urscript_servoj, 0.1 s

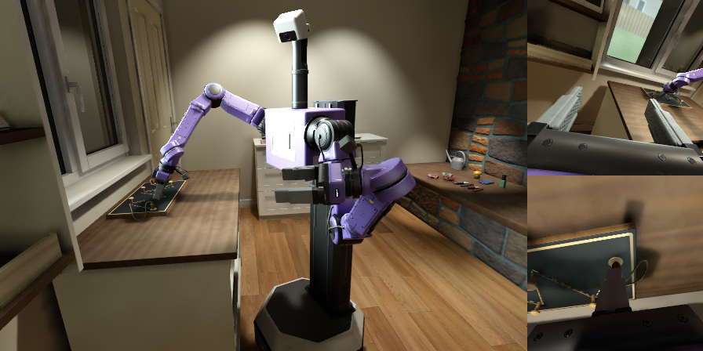R joints 128 25 22 98 86 41 -112, 602 -264 78, 39 -14 -91, 31 95 -1, 0. L joints 4 16 -111 121 55 127 -78, 360 461 291, 81 -59 -7, -57 -81 15, 94. Torso joints 691. Base. Camera 626 975 473, -38 -89 -27, -92 40 -4
servoj([2.2301, 0.4323, 0.3898, 1.7018, 1.4927, 0.7191, -1.9501]) # right
rq_move(255) # right
servoj([0.0647, 0.2871, -1.9404, 2.1169, 0.9677, 2.2190, -1.3656]) # left
rq_move(0) # left
set_torso([0.691])
set_base([0.000, 0.000, 0.0000])

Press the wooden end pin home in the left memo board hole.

servoj([2.1078, 0.4709, 0.5124, 1.4549, 1.7829, 0.9454, -2.4371]) # right
servoj([0.0640, 0.2867, -1.9411, 2.1152, 0.9676, 2.2181, -1.3673]) # left
